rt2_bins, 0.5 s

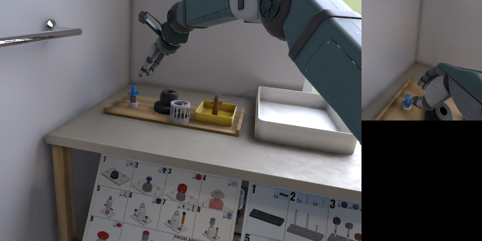R 806 -300 126, 45 27 -85, 51 -86 0, 31, tips 15 24 124, 21 70 126, 4 70 125. Base. Camera 137 364 334, 57 -74 -36, -77 -64 8

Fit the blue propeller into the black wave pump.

0 142 137 104 127 128 133 182 128 131 128 128 125 128 128 127 128 128 128 128
